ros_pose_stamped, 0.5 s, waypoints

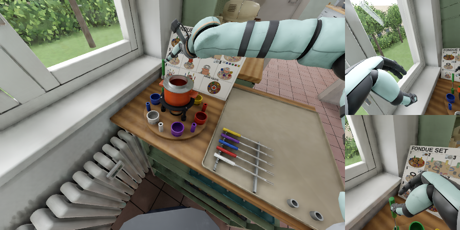R 676 -48 218, 28 69 -67, 93 -37 2, 14, tips 13 21 104, 13 58 105, 6 37 59. L 396 225 486, 36 -42 -83, -92 -33 -23, 45, tips 12 -10 104, 20 -67 105, 6 -68 105. Base. Head -6 36. Camera 199 -9 424, 64 -9 -76, -11 -99 3
right_pose: {position: {x: 0.6758, y: -0.0476, z: 0.2183}, orientation: {x: -0.753, y: -0.517, z: -0.340, w: 0.223}}
right_gripper: {position: 0.0139}
right_thumb: {thumb_x: 0.0128, thumb_y: 0.0208, thumb_z: 0.1044}
right_index: {index_x: 0.0133, index_y: 0.0580, index_z: 0.1052}
right_middle: {middle_x: 0.0055, middle_y: 0.0366, middle_z: 0.0590}
left_pose: {position: {x: 0.3958, y: 0.2253, z: 0.4861}, orientation: {x: 0.765, y: -0.577, z: 0.281, w: 0.062}}
left_gripper: {position: 0.0446}
left_thumb: {thumb_x: 0.0121, thumb_y: -0.0104, thumb_z: 0.1044}
left_index: {index_x: 0.0199, index_y: -0.0675, index_z: 0.1054}
left_middle: {middle_x: 0.0056, middle_y: -0.0677, middle_z: 0.1052}
base: {forward: 0.0000, left: 0.0000, turn_left: 0.000}
head: {pan: -0.111, tilt: 0.634}

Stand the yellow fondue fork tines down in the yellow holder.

right_pose: {position: {x: 0.6753, y: -0.0504, z: 0.2414}, orientation: {x: -0.753, y: -0.518, z: -0.340, w: 0.223}}
right_gripper: {position: 0.0133}
right_thumb: {thumb_x: 0.0129, thumb_y: 0.0210, thumb_z: 0.1045}
right_index: {index_x: 0.0124, index_y: 0.0572, index_z: 0.1054}
right_middle: {middle_x: 0.0056, middle_y: 0.0365, middle_z: 0.0621}
left_pose: {position: {x: 0.3962, y: 0.2257, z: 0.4858}, orientation: {x: 0.765, y: -0.577, z: 0.280, w: 0.061}}
left_gripper: {position: 0.0449}
left_thumb: {thumb_x: 0.0122, thumb_y: -0.0105, thumb_z: 0.1045}
left_index: {index_x: 0.0196, index_y: -0.0675, index_z: 0.1054}
